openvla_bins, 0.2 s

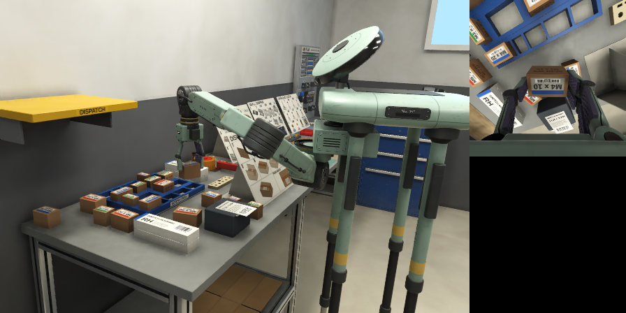R -162 29 1335, -3 97 26, 82 -12 56, 65. Base. Camera 553, 4 -96 -26

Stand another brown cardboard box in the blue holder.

120 123 150 129 100 122 122 128 128 128
